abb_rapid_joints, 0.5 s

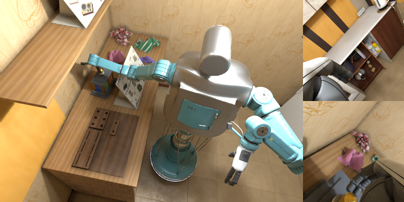R joints -25 36 89 69 -9 -99 80, -145 -750 203, 0 0 -100, -98 -18 0, 32, tips 13 22 125, 23 68 125, 6 70 126. L joints 79 43 -50 137 66 -115 76, 376 171 473, 0 0 -100, -100 0 0, 96, tips 15 12 123, 21 -106 124, 4 -106 125. Torso joints 464. Base. Camera 722 -114 1271, -56 -14 -82, -33 94 7
T_ROB_R: MoveAbsJ [-24.6,35.9,88.9,69.2,-9.4,-98.9,80.3], vmax, fine, tool0;
T_ROB_R: g_MoveTo 31.8;
T_ROB_R: Set_thumb [13.0,22.0,124.5];
T_ROB_R: Set_index [23.3,68.0,124.9];
T_ROB_R: Set_middle [6.3,69.7,125.5];
T_ROB_L: MoveAbsJ [79.3,42.9,-49.8,137.3,66.3,-115.1,76.3], vmax, fine, tool0;
T_ROB_L: g_MoveTo 96.0;
T_ROB_L: Set_thumb [15.2,12.0,123.1];
T_ROB_L: Set_index [21.2,-105.7,124.2];
T_ROB_L: Set_middle [4.1,-106.2,125.3];
Set_torso [463.6];
Set_base [0.0,0.0,0.0];

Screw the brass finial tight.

T_ROB_R: MoveAbsJ [-39.0,20.5,90.7,85.5,21.9,-71.4,34.3], vmax, fine, tool0;
T_ROB_R: g_MoveTo 33.1;
T_ROB_R: Set_thumb [15.1,22.9,124.5];
T_ROB_R: Set_index [23.4,70.9,125.1];
T_ROB_R: Set_middle [6.3,69.9,125.5];
T_ROB_L: MoveAbsJ [79.4,42.8,-49.8,137.2,66.3,-115.2,76.3], vmax, fine, tool0;
Set_base [-0.1,0.0,0.0];
